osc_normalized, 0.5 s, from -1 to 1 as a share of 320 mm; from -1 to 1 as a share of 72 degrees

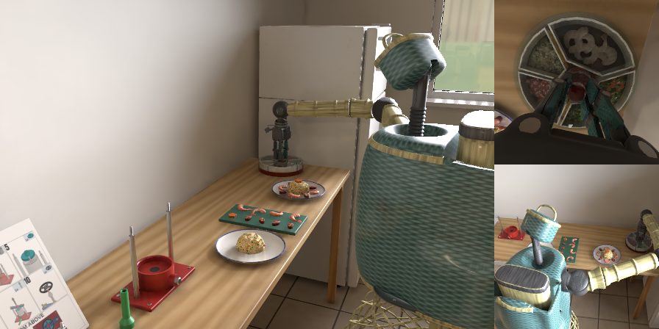R 798 -561 76, 0 -1 -100, -11 -99 1, 28. Base. Camera -232 1349 717, 52 -80 -30, -84 -54 0

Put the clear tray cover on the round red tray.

[0.000, 0.001, 0.003, 0.000, 0.000, 0.000, 0.21, 0.000, 0.000, 0.000]
